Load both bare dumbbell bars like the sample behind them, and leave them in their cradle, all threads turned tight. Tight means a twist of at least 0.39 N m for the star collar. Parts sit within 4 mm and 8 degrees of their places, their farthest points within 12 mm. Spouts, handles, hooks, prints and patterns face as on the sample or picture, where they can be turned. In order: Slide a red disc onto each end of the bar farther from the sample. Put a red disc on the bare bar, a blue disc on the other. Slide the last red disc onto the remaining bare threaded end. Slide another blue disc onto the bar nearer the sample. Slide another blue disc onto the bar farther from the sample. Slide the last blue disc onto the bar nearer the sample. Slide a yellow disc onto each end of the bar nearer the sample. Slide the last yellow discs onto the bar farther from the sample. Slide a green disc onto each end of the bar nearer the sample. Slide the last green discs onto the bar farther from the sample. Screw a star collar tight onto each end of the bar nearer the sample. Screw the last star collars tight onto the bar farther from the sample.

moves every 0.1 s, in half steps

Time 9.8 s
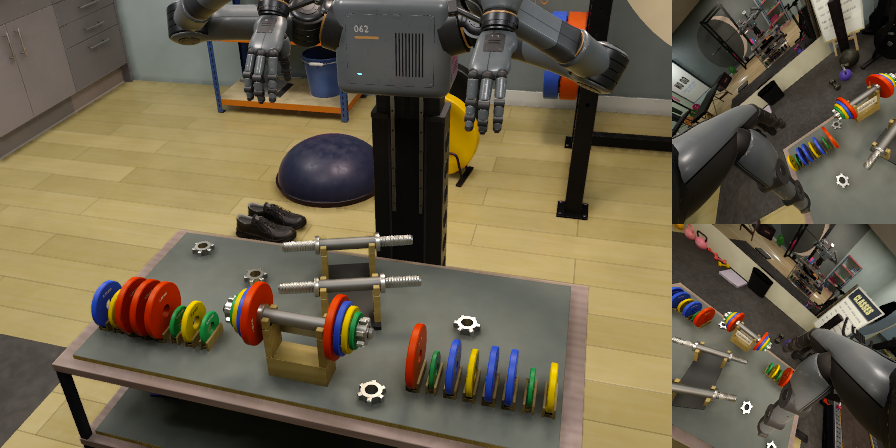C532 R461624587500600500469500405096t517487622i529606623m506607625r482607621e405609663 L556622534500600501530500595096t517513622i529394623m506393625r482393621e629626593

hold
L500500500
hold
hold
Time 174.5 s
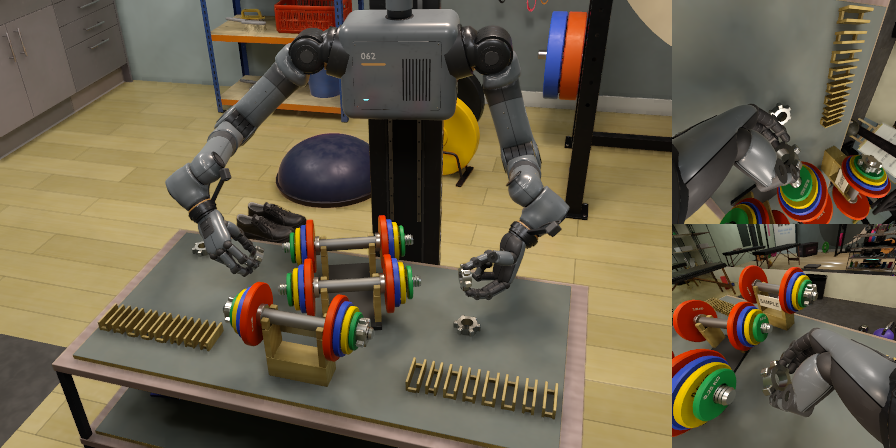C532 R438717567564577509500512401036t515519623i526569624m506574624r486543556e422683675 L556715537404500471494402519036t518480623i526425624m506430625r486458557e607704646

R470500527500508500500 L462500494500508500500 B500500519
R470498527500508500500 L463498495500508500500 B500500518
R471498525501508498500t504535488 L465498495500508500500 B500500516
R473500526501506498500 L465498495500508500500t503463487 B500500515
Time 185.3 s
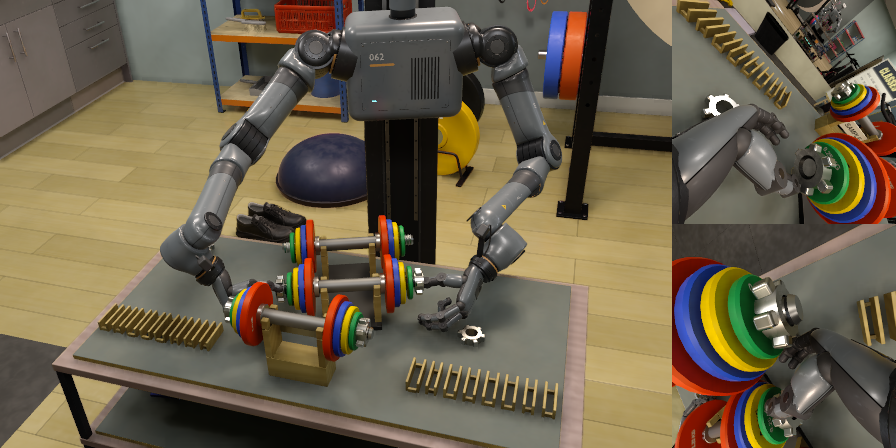C532 R453723529595526514480591462058t517509623i527583624m506584624r487540566e436671618 L531728533403522505496458591060t515494624i527417624m506417625r487460567e615696634

R501528485453500499500t500503500 L500496460t501496500
R500528494445500498500 L499484463t502495500
R500524504442500500500t499504500 L499474470t503496500
R503518516442502500500 L498466478t504498500
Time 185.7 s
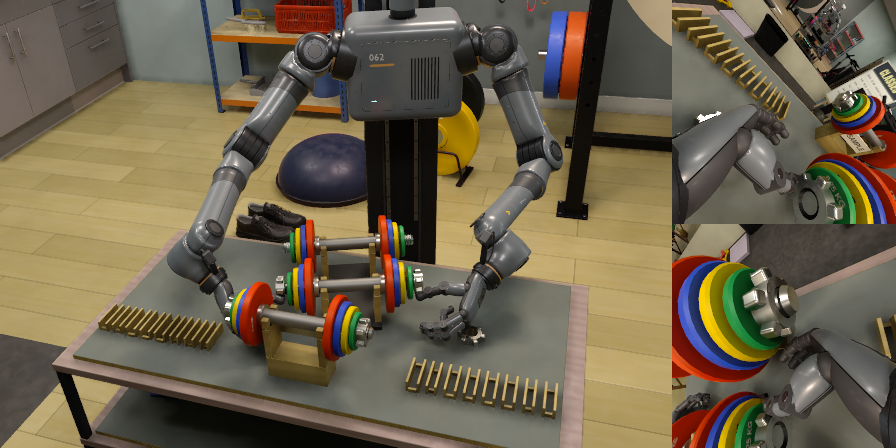C532 R453729526596529504481570431056t520511624i527583624m506584624r487540566e435679628 L532726525403522505496459591055t514488623i527417624m506417625r487460567e613694628

R503510525443502498500t496502500 L498462489t504500500
R503500533451500499500 L500460500
R503492537464500499500t497495500e495528564 L500460511t502501500
R503484537479500499500t498494500 L499466521t501502500
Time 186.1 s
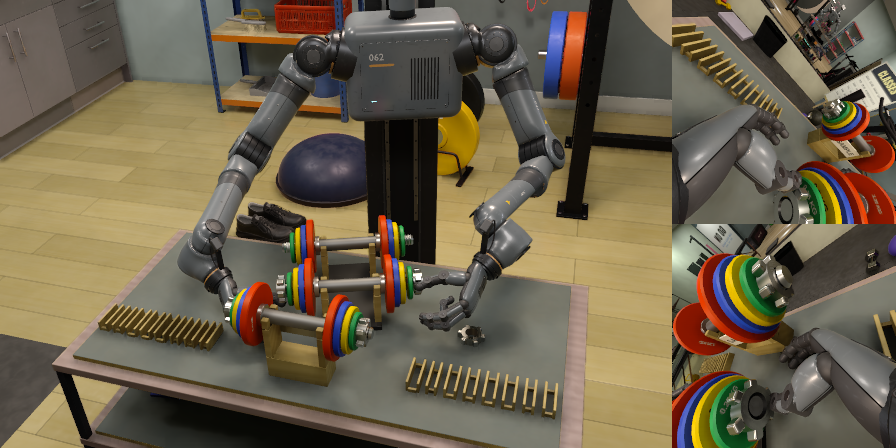C532 R454730532596529494481542411051t516516623i527583624m506584624r487540566e434688642 L531718524403522505496458591054t518487623i527417624m506417625r487460567e615693627

R502480535t499493500 L499474530
R501476530511500500500t501493500 L499482536t500503500
R503474525525500501500t502494500 L500492539
R504476517539500500500t503496501 L500504539t500503500
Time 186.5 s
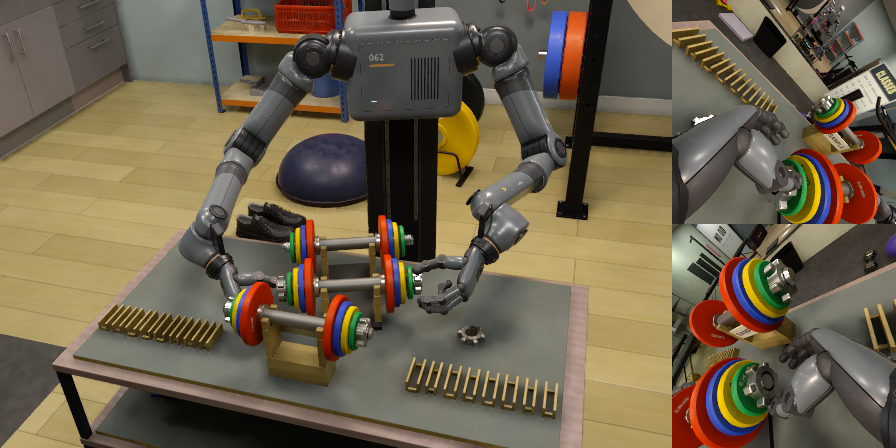C532 R454725538596529495481547414057t515510623i527583624m506584624r487540566e430687650 L531713531403522505495458591055t518488623i527417624m506417625r487460567e618695633

R503478508551500500500t503497501 L499516536t499503500
R503478499557500502500 L498526529
R501480492559500503500t502500500 L498534523
R501486485558500500500t502501500 L498538512t498502500
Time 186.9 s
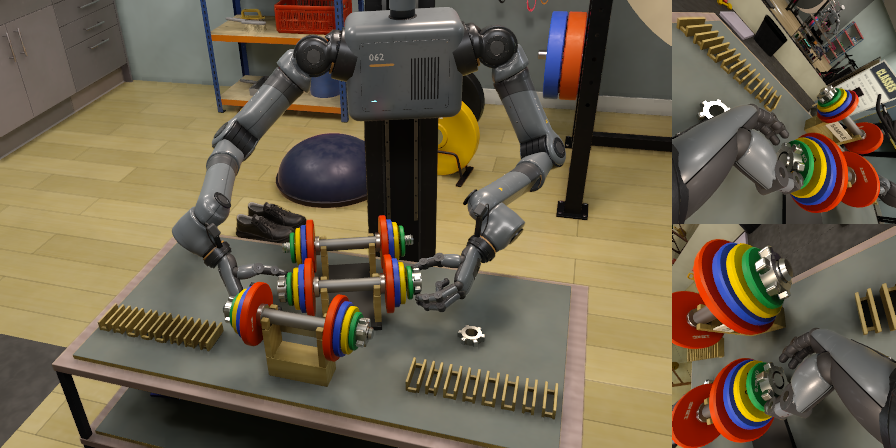C532 R454720539595529506480577440059t517508624i527583624m506584624r487540566e426678641 L531718538403522505495458591056t518490623i527417624m506417625r487460567e618697638

R501490479551500500500 L499540502t498502500
R499498474540500500500t501502499 L498536489
R501504470529500502500 L498532478t498501500
R501510468 L499526470t498499500
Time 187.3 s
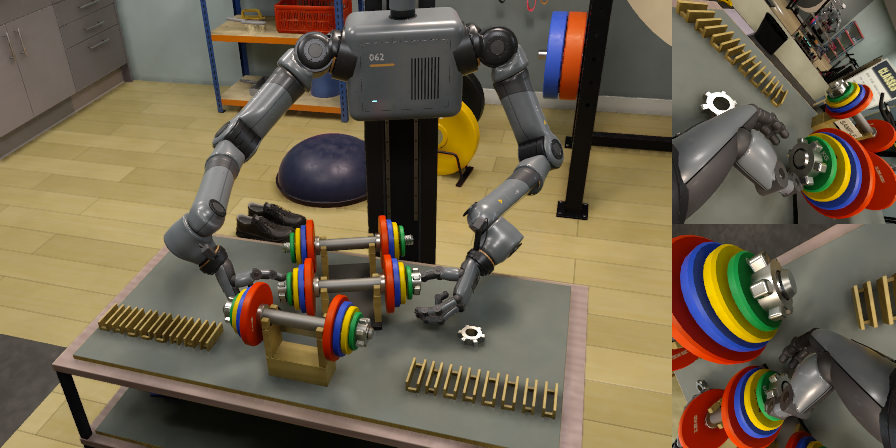C532 R455720534596526515480592467058t517509623i527583624m506584624r487540566e431672625 L530726536403522505496458591060t517493623i527417624m506417625r487460567e616697637

R501518468500498500500t500502500 L500516466
R501524470483500500500 L500504461t500496500
R502528473468500501500 L498492459t501496500
R502528484455500500500 L499480463t502495500
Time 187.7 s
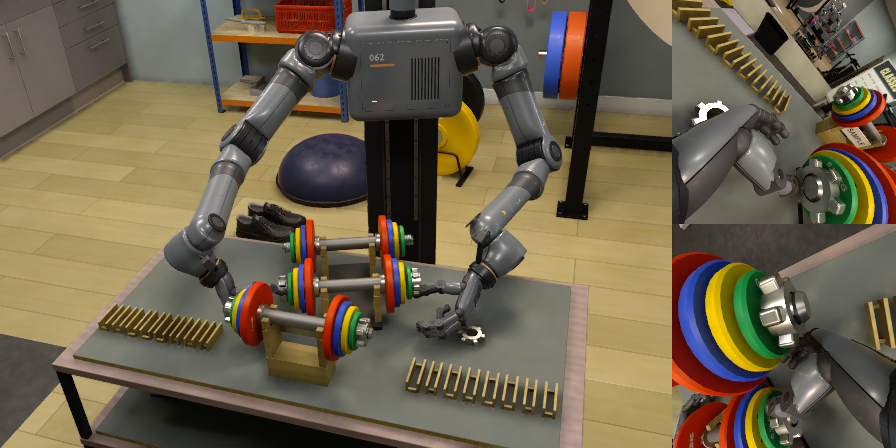C532 R455724528595527513480588457058t517509623i527583624m506584624r487540566e435672620 L530728528403522505496458591058t514491623i527417624m506417625r487460567e613695630

R501526492447500499500t501503500 L498470471
R500522504443502498500 L498464482t504499501
R502518511445502498500t498505500 L499464491
R502512511463502501500 L499476497t503501501
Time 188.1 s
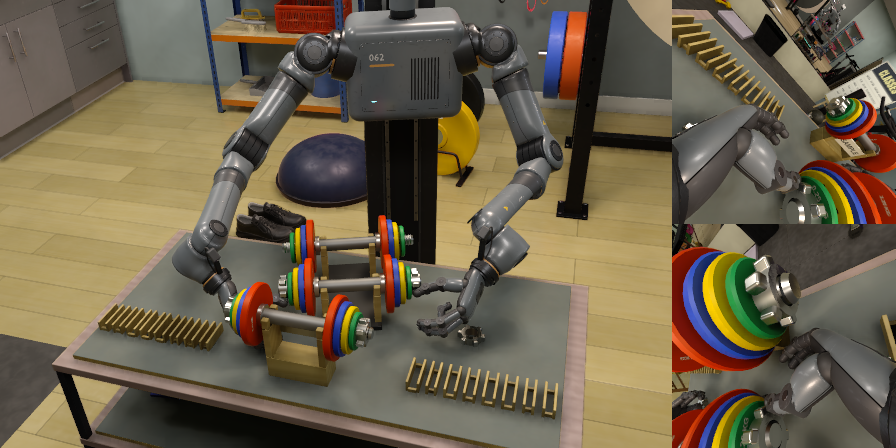C532 R455729526596529501481565426053t520514623i527583624m506584624r487540566e434681631 L530721523403522505496458591054t516487624i527417624m506417625r487460567e613693626

R502502507t496499500 Lt502502500
Rt497497500 Lt502502500
Rt497495500
Rt498495500 Lt501502500
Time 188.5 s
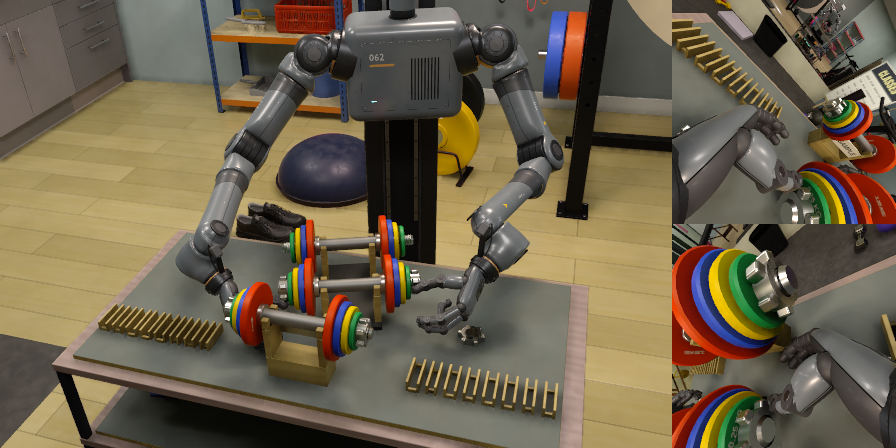C532 R455730527595530499480560422052t516515623i527583624m506584624r487540566e434683634 L530720523403522505496458591055t518489624i527417624m506417625r487460567e613693626

Rt499494500
Rt499494500
R502498505496498499500t499493500 L501496503t500502499
R503498514479498499500t500493500 L499484508t499502499
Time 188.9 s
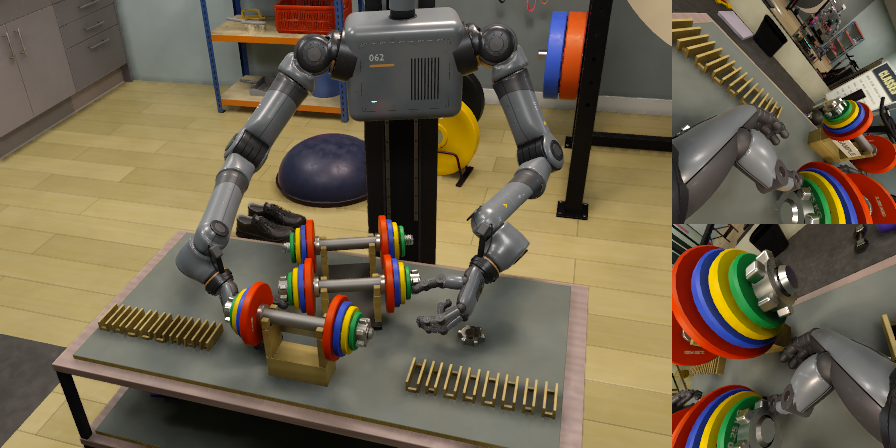C532 R455730527596530499481559422053t516514624i527583624m506584624r487540566e434683634 L530720523403522505496458591056t518489624i527417624m506417625r487460567e613693626

R503498527462500499500t500492500e497526552 L499470515
R503492537464500499500t500491500 L499466525
R502484539475500499500 L500472534
R502480535492500499500 L500484539e519506524
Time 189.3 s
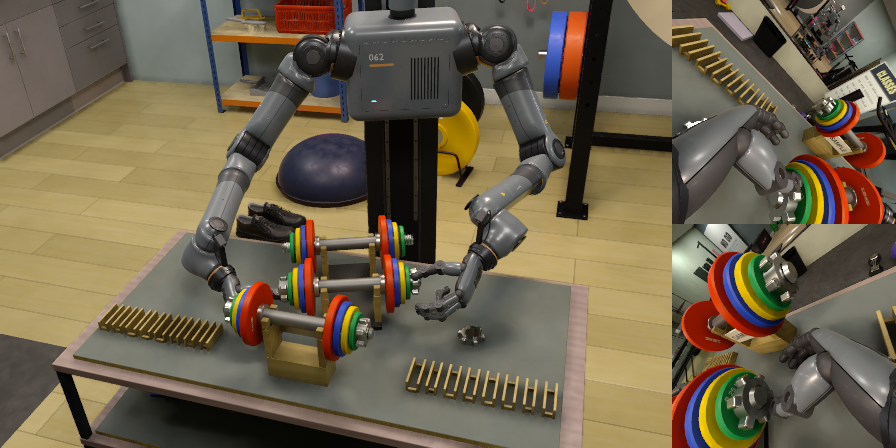C532 R455729533596528493481539410058t514509624i527583624m506584624r487540566e433688645 L529714528403522505495458591056t517490623i527417624m506417625r487460567e616694629

R503478531506500500500t502495499 L499496538
R504476523523500500500t503498499 L499510536
R502476518536500501500t503499500 L500518534t499502501
R502478511542500501500t502500500 L500524528
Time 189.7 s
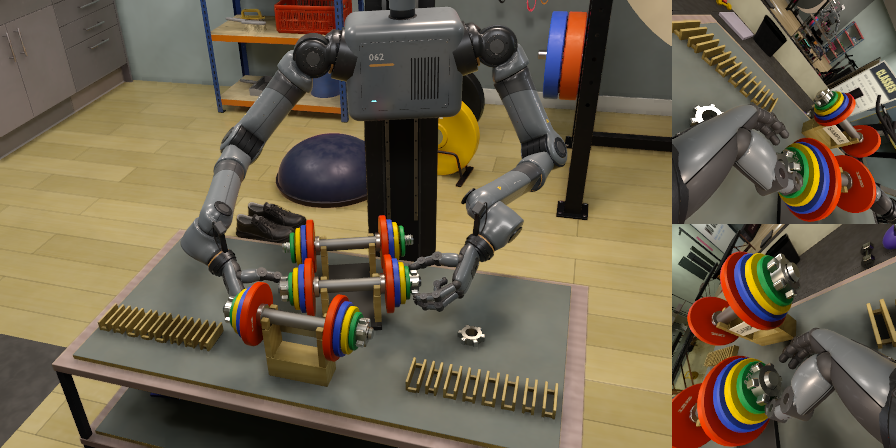C532 R455724539596529497481552417060t517506623i527583624m506584624r487540566e428685650 L529715536403522505495458591057t518490623i527417624m506417625r487460567e618696636

R503484503542500501500 L500526517
R501488498532500499500t501502500 L499522508t498501500
R499492497522500500500 L499514504
Rt501503501 L499506502
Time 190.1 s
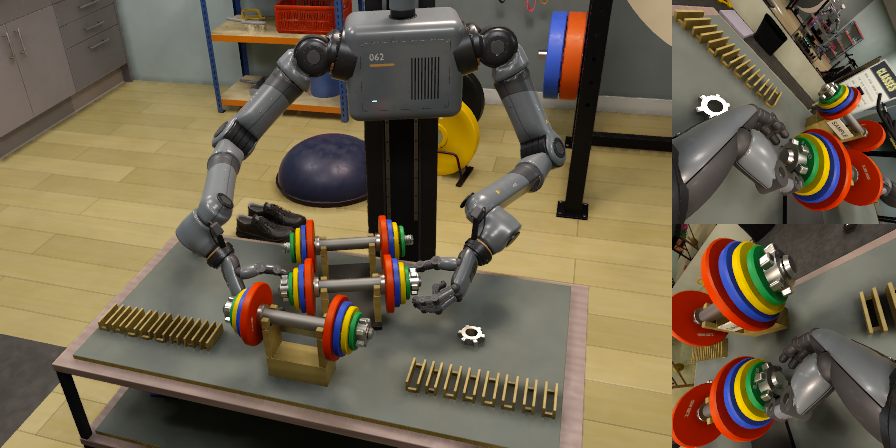C532 R456721539596529504481571432060t517507623i527583624m506584624r487540566e425680645 L529720538403522505496458591058t517491624i527417624m506417625r487460567e618697638

R498498499504500501500t501503501 Lt498499500
Rt501503501 L500500500
hold
Rt500503500 Lt499499499
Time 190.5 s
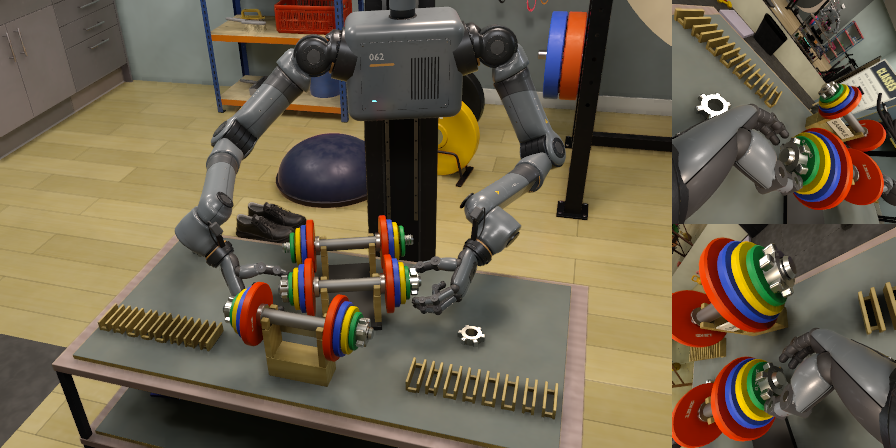C532 R456721539595529504481572434058t518509624i527583624m506584624r487540566e425679644 L529720538403522505496458591057t516491624i527417624m506417625r487460567e618697638

hold
Lt499498499
R503502499t500503499 L501502498
Lt500498500
Rt500504499
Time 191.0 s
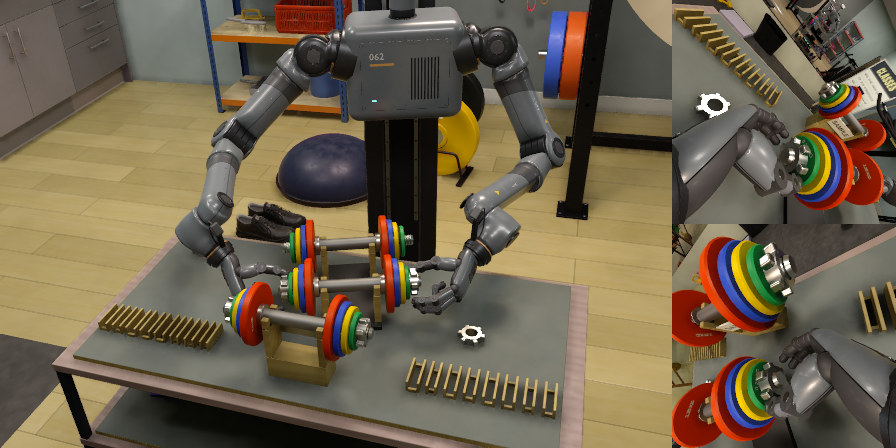C532 R456721539596529504481572433058t517509623i527583624m506584624r487540566e425679644 L529720538403522505496458591058t516491623i527417624m506417625r487460567e618697638

Rt500504500 Lt500497500
Rt500505500
R501498496 L501504498t500496501
R501494492 L501512498
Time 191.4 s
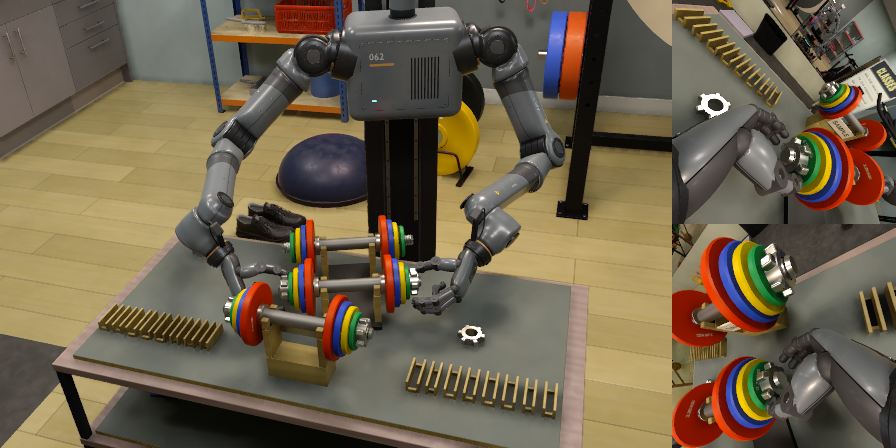C532 R456721539596529504481572433057t516509623i527583624m506584624r487540566e425679644 L529721538403522505496459591058t516491624i527417624m506417625r487460567e618697638

R500490487506500500500 L501522496
R501486481515500501500t501505500 L499530491t500495500
R499490474530500501500 L498532482
R501500468545500500500t503506501 L500528472t501494500
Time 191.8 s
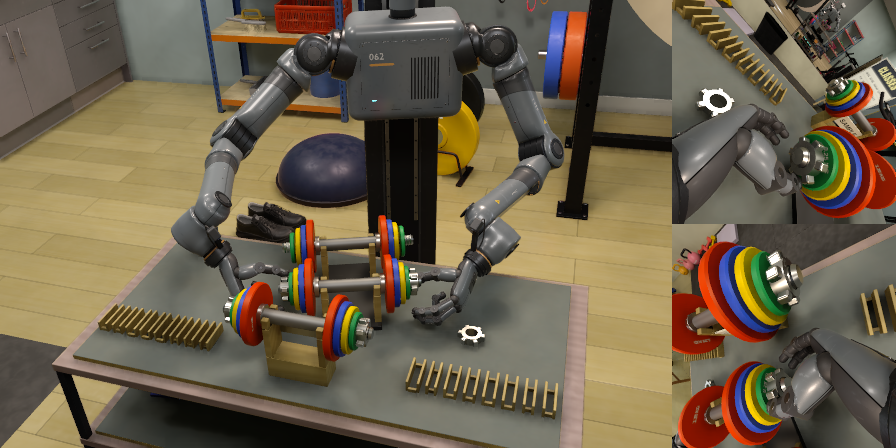C532 R456718536596528509481582446057t515509623i527583624m506584624r487540566e426676637 L529727536403522506496458591058t515492624i527417624m506417625r487460567e617697636

R502512467549500501500 L499520463t502493500
R504520467540500502500 L500508461
R505526470516500502500t503506500 L501498468t505493500
R506528472489500502500t503505500 L500492477
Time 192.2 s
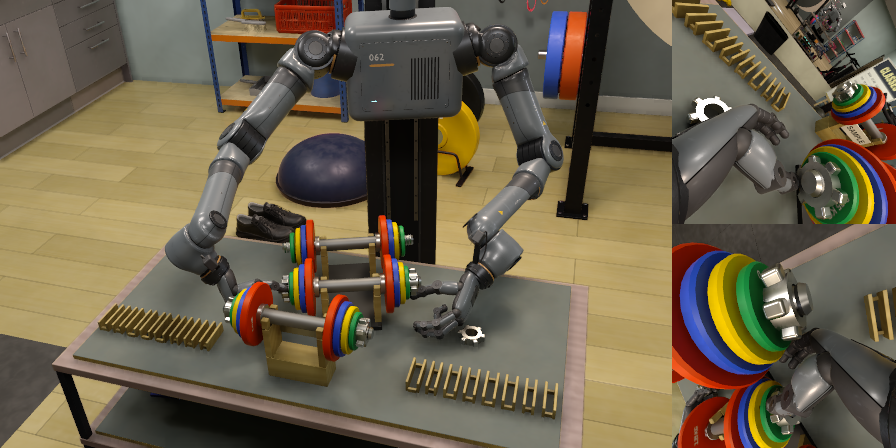C532 R456723529596526515481591463055t516512624i527583624m506584624r487540566e434670620 L529729530403522506496458591054t516488624i527417624m506417625r487460567e614695630

R506528479470502501500 L505492487t505496499
R505526487460502500500 L513494494
R505520491461500500500t502503499 L521498495504500500500
R505514498471500502500 L523502490513500499500t502500500
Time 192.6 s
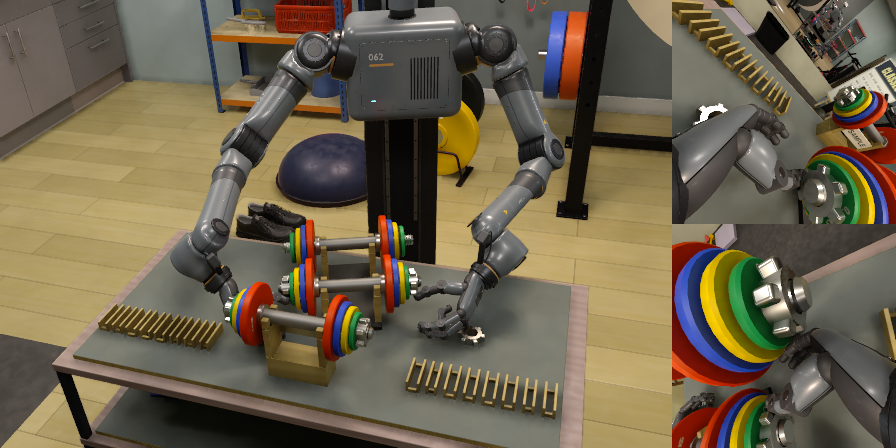C532 R456727526596528508481578441053t519514624i527583624m506584624r487540566e434675624 L532728528403522506496456590052t519485623i527417624m506417625r487460567e615694629

R498508499482502502500t500501499 L517496483528500500500t501501500
R489504500t499500500 L507486481544500502500t499503501
R481504499491500501500t498498500 L503476486555500502500t498504501
R477504498481498499500 L498468499558502500500
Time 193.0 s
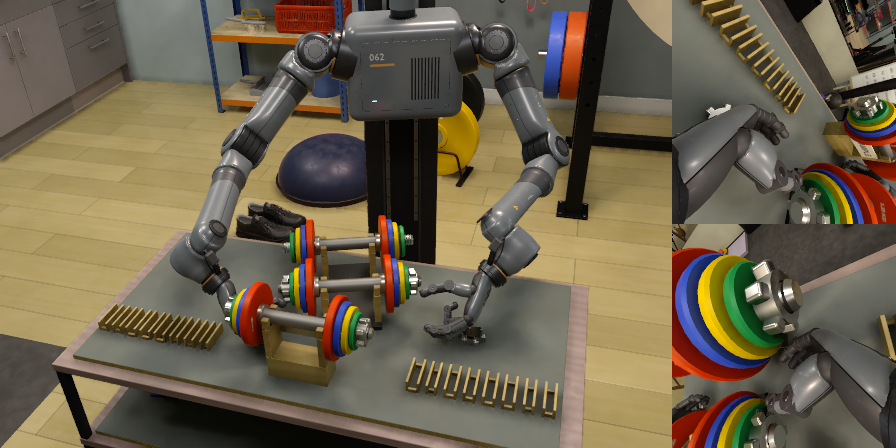C532 R454729526595530505481573434053t519514623i527583624m506584624r487540566e434677626 L534724525402518513496428570055t518488624i527417624m506417625r487460567e615689621

R485504501468496499500t497497500 L499466519558502498500e510466463
R494502504456494498500 L499468538558502498500t499501500
R499502508449494498500 L499476553558502500500
R500498511448494497500t500499500 L499490564558502500500
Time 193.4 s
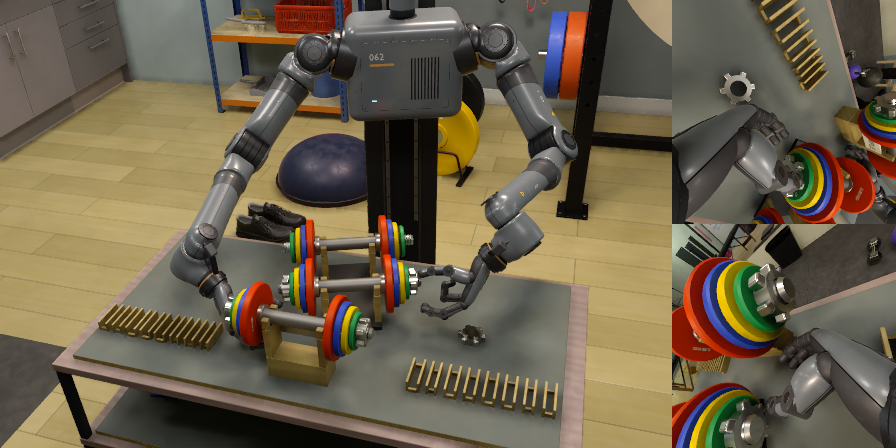C532 R452729527596529500485547413055t516511623i527583624m506584624r487540566e435682632 L533718534403510520497405532056t517490624i527417624m506417625r487460567e617684616

R501496513449494500500 L497500554545502500500
R502494518449494500500 L489502530523502500500
R501490520448494497500e512522524 L483502511508502501500
R500486522448494497500 L480500503
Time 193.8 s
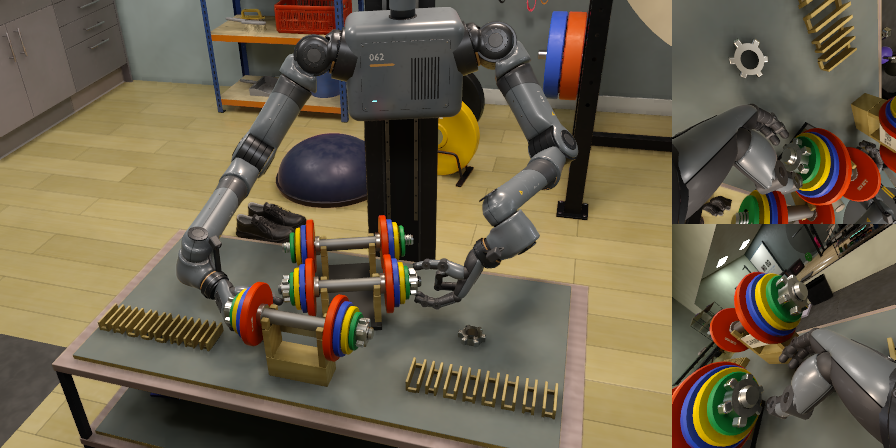C532 R453727530596527493490509401056t517511623i527583624m506584624r487540566e437688638 L531719540403506522497401516056t517490624i527417624m506417625r487460567e617684616

R502482524447492499500 L485500501500500500500
R501478526447492499500
R501474526449492500500
R503472525449492498500
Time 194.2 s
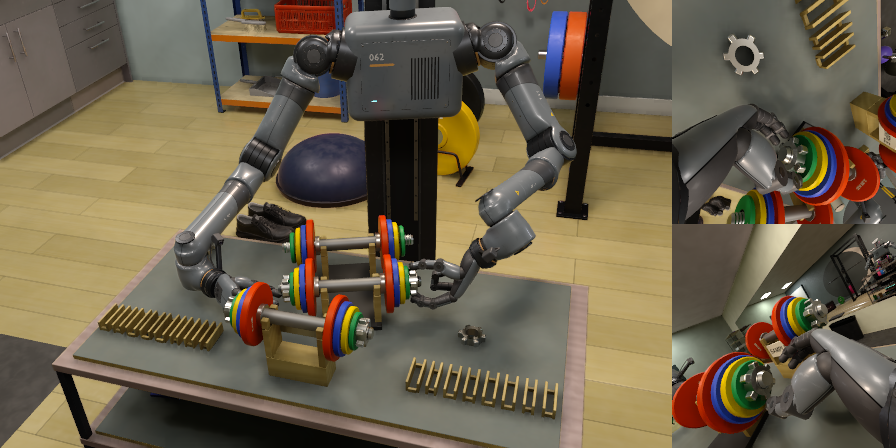C532 R453722536596524488496470405056t517511623i527583624m506584624r487540566e441691640 L529719540403507522497401516056t517490624i527417624m506417625r487460567e616684616

R507476520458494497500
R513486511477496500500
R518494504491498501500
R519498501
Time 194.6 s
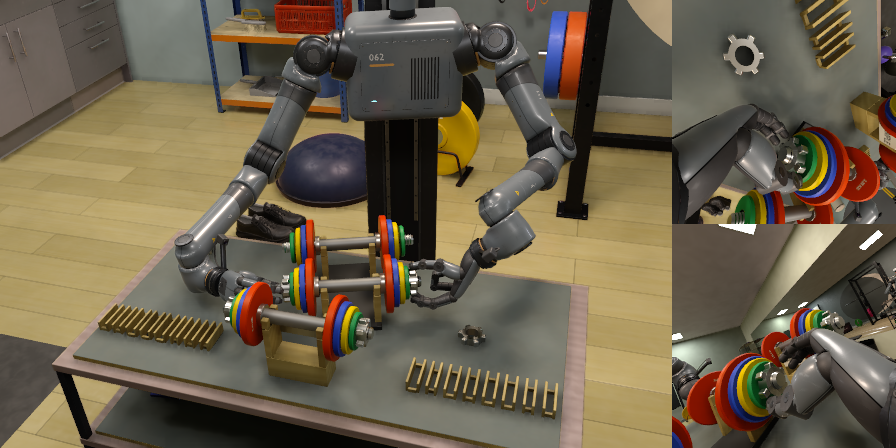C532 R456719538597521487498455411056t516511623i527583624m506584624r487540566e444693640 L529719540403507522497401516057t517490624i527417624m506417625r487460567e616684616

R515500501
R508500501501500498500
hold
hold
Rt501500501
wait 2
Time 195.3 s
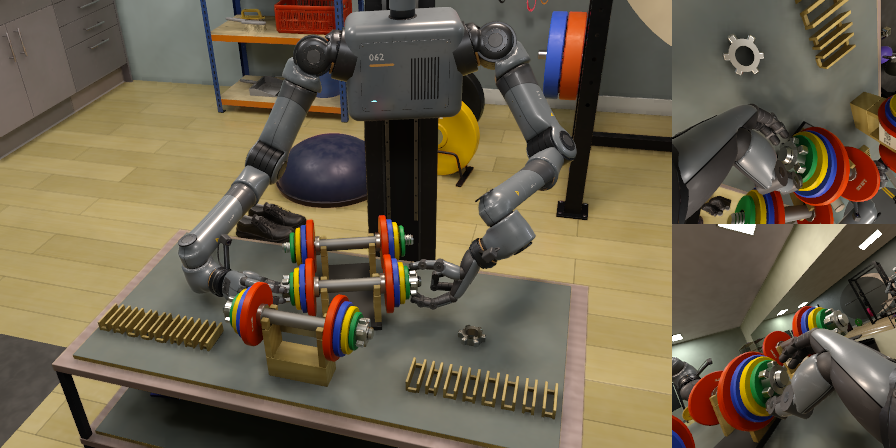C532 R457720538597520487497456410057t516510624i527583624m506584624r487540566e444694641 L529719540403507522497401516057t517490624i527417624m506417625r487460567e616684616

R499498502t501500500
hold
hold
R500500500t502501500
hold
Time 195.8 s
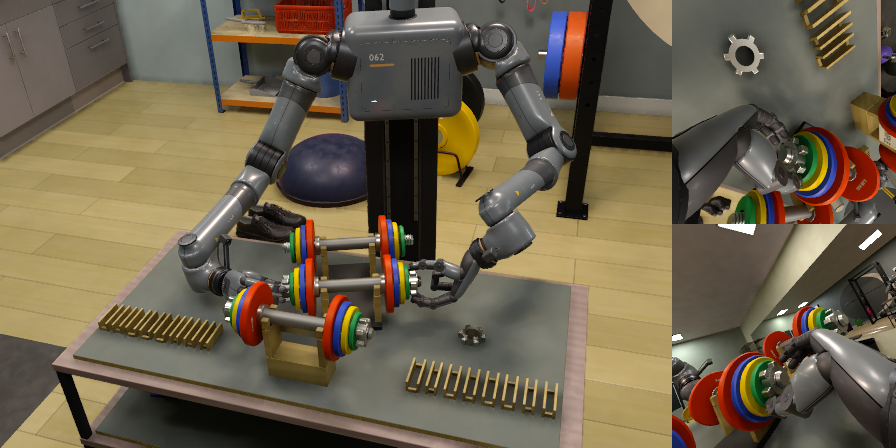C532 R457720538597521487497456410057t517510624i527583624m506584624r487540566e444694641 L529719540403507522497401516057t517490624i527417624m506417625r487460567e616684616

hold
hold
R500500504489500500500t500499500i500497500m500498500 L499496502t500498500i500503501m500503500
R499502508478500500500i499491500m500492500 L499492504502500501500t500492500i499509501m500509500
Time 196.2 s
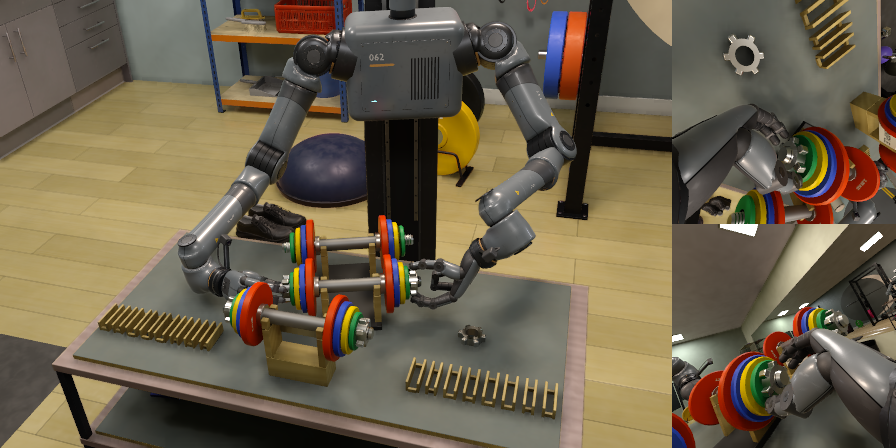C532 R457720538597520486497453412056t517510624i527582624m506583624r487540566e445694640 L529718540403507522497401516056t517490624i527418625m506417625r487460567e616684616

R500502506485500501500t499500500i499488500m500488500 Lt500489500i499512500m500512500
Ri499488500m500488500 L500498500t500489500i499512500m500513500
Rt500504500i500501500m500499500 Lt500489499i499507499m500499499
R500502504t501517498i500497499m500495498r500500498 Lt500502499i499507499
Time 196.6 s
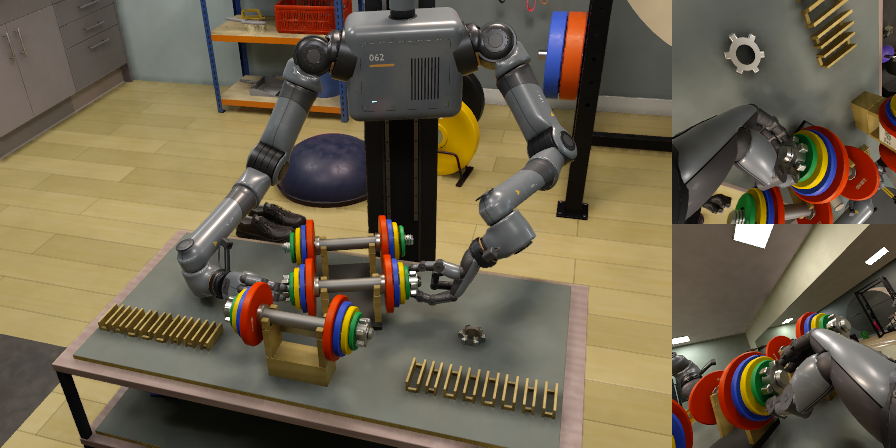C532 R457720538597519485497447415047t517511624i526572625m506576625r487540566e446694639 L529718540403506522497401515039t516481624i526427625m506424626r487460567e617684616

Rt502531494i499490497m500488495r500500497 Lt501486497i499509498m500511496r500500499
Rt503537489i499483496m500482494r500500497 Lt503473492i499517495m500521494r500500497
Ri499483496m500482494r500500497 Lt503472492i499517495
Rt504536487i498478494m500476492r500500497 Lr500500497
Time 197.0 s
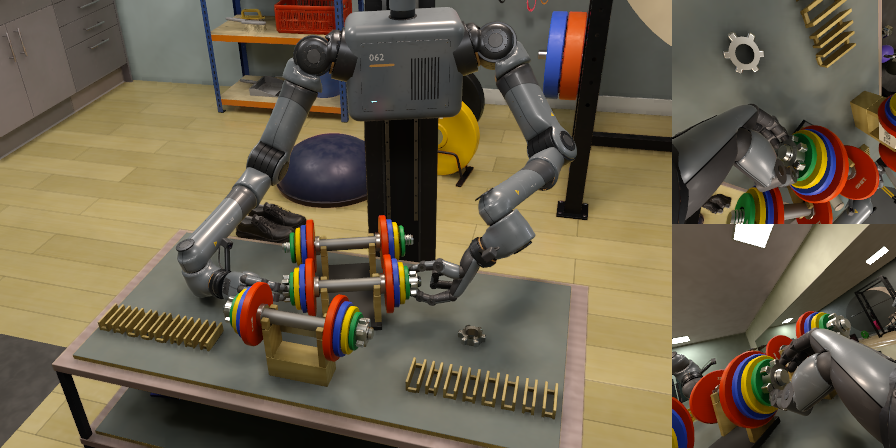C532 R457720539597519485497447415037t517522623i526572624m506577624r487540563e446694639 L529718540403506522497401515037t516480623i526429625m506424625r487460564e616684616

R499500502503500499500r500500497 L502496501498500499500i499516496r500500497
R501500503519500501500r500500497 L502496501487500500500r500500497
R501500503536498501500m500477493 L500496500478500500500t503472492i499517496m500519494r500500497
R500500504545498500500r500501498 L500496500474500501500t504468490i498519495m500521493r500500497
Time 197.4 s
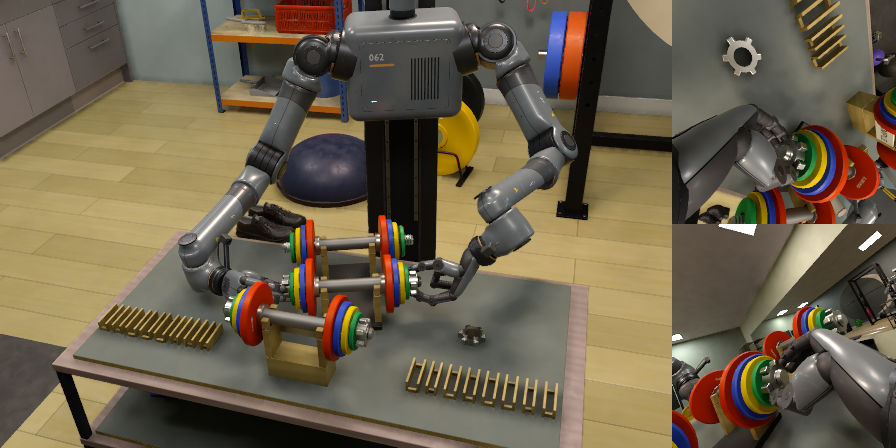C532 R457720539597521488497459409036t517521623i526571624m506576624r487540559e444694642 L529718541403508522497403523036t517479623i526428625m506424625r487460561e618685618

R503500503547500501500e468492533 L502496501472500500500t504465488i498521494m500523492
R503500503547500501500 L500496500472498500500t503462486i498522493m500524492r500499498
R503500503547500501500m500477492r500501499 L499496497470498499500t501462486i498523493r500499498
R503500503547498501500 L499496497470500499500
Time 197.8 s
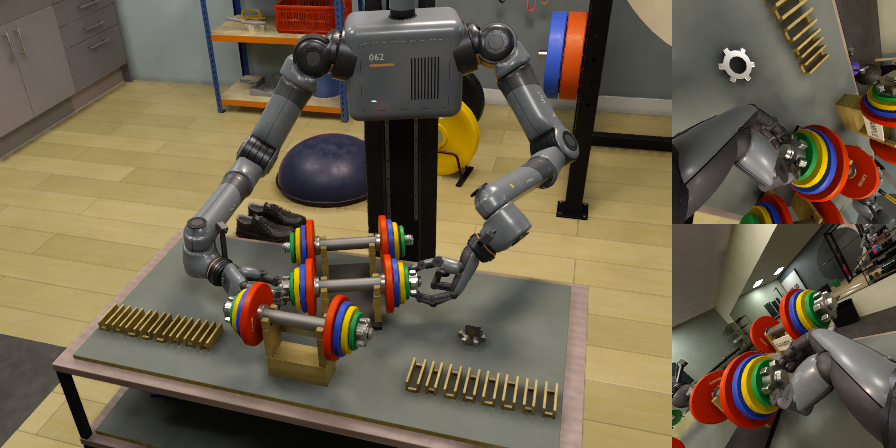C532 R457720539597524495496493400036t515521623i526571624m506576625r487542558e437692648 L529718541403512519497409541036t521479623i526428625m506425625r487459558e620687622

R503500503547498501500 L499496497470500499500t499462486r500499499
R503500503547498501500 L499496497470498499500
R502502505549498501500 L498496499468498499500
R502504505549498501500t510537487r500501499 L499496497468500499500
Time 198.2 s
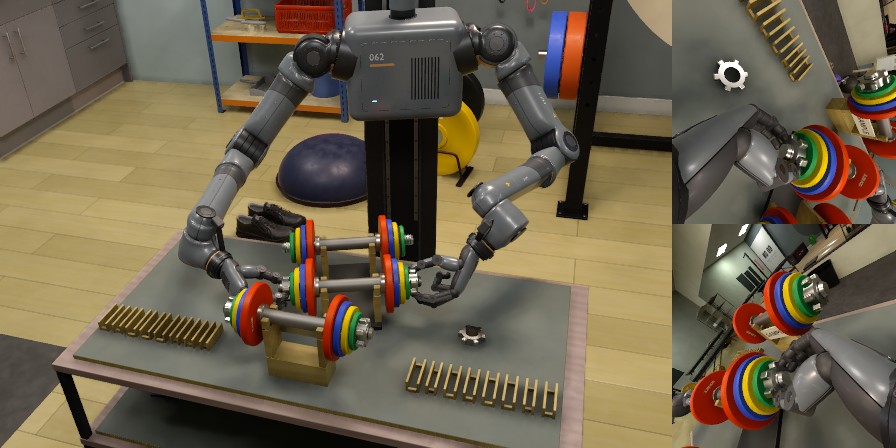C532 R457719539597525503496525403036t510521623i526570624m506577625r487542557e431687647 L529718541403516516496418558036t521479623i526428625m506426625r487458557e622689627

R503506508551498502500t513537487i498481494 L499496497468500501500
R503508508553496501500t516537487 L499494497466498500500t495462485m500522491r500499499
R503508510551496500500 L497494497467498498500
R502510511538496501500t522537487i498482495 L498492495475498497500t489462485
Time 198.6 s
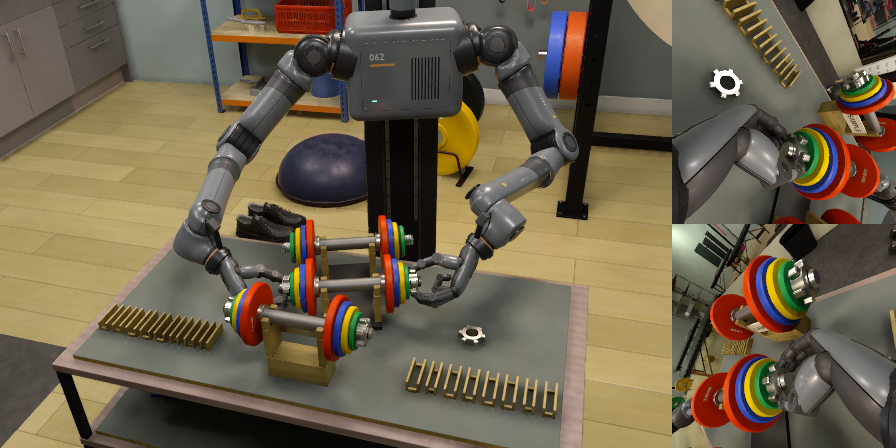C532 R457718538597523508495553415036t503521622i526569624m506577625r486543556e428682644 L529719541403518514497430571035t528479623i526427625m506428625r486457556e623691631

L498492495484498498500
Rt527537488i498484496 Lt485462486m500520492
Rt528536488m500477493 Lt484462486
Rt529535488i498485496 Lt483463486m500519492
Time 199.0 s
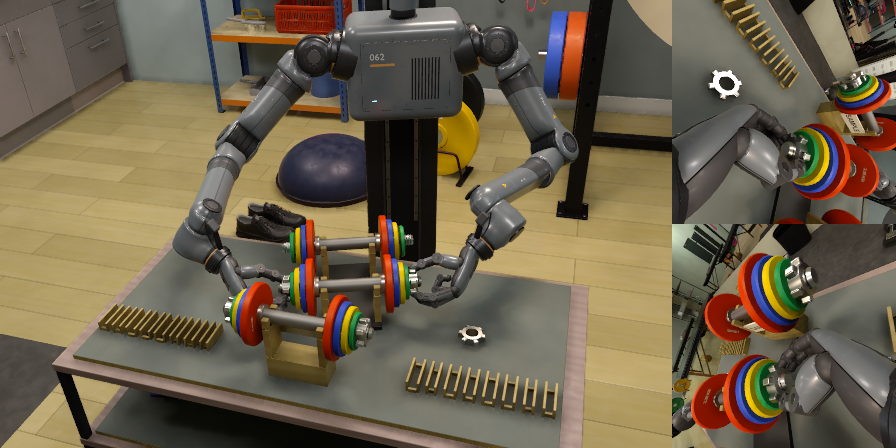C532 R457718538597522508494555417036t503521622i526569624m506577625r486543556e427681643 L529719541402517514497430572035t529479623i526427625m506428626r486457556e623691631

Rt530535488m499478493 Lt482463486
Rt529534489m499478493 Lt481463486i499523493
Rt529534489i498485496m499478493
hold
Rt523529493i498488497m499482495 Lt486469490i499519495m501515494
R501510513514494503500t510511500i499495499m499493499 L498492495491498496500t492489498i500507499m500506498
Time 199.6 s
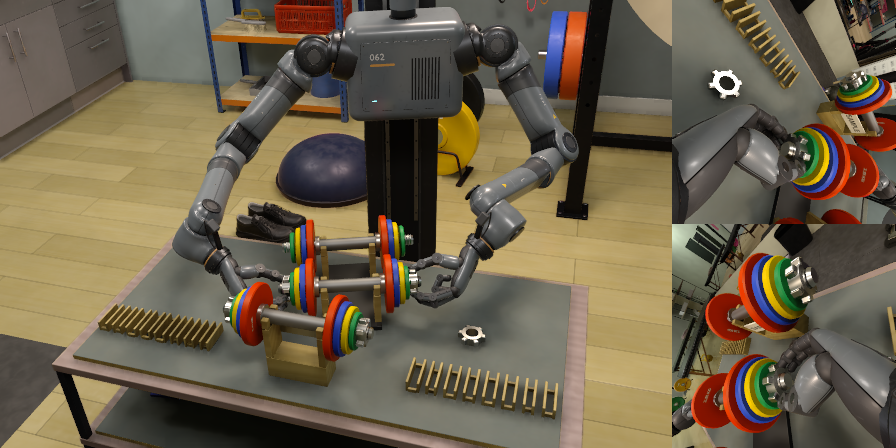C532 R457718538597522508495554416036t504521622i526569624m506577625r486543556e427681643 L529719541402517514497430571035t529479623i526427625m506428626r486457556e623691631

R501510513507494503500t500499500i500501500m500500501 L498492495495498496500t500501500i500499500m500499500
R501510513504494501500t500499500m500501500 L497492492499498497500i500499500m500499500e502494490
R501510513502494501500t500498500i500502500 L497492492503500499500t500502500i500498500m500498500
R502510511497496501500t501496500i500502500m500500499 L498492495504500500500t500502500i500498500m500498500
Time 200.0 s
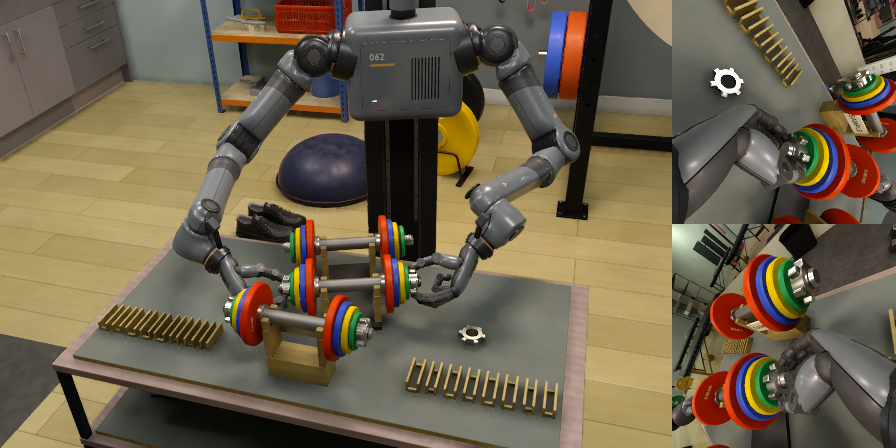C532 R457718539597523509496551414040t503521622i526572624m506581625r486543556e428682644 L529719541403518515497426567039t529480623i526425626m506425626r486457556e623690629

R499512508495498502500t502492500i500504500m500502500r500500501 L500492494506498500500t499505500i500495499m500495499r500501501
R489510507497498501500t508488500i501512500m500508499r500499505 L510494495504498500500t493511501i501490499m500490499r500501505
R474510507t510487501i502519500m500514499r500497506 L526496495t491517501i502484499m500486498r500502507
R456510513505500508500t509492501i502519500m500511499r500498507 L540500490496502494500t491510500i501485499m500488498r500502507
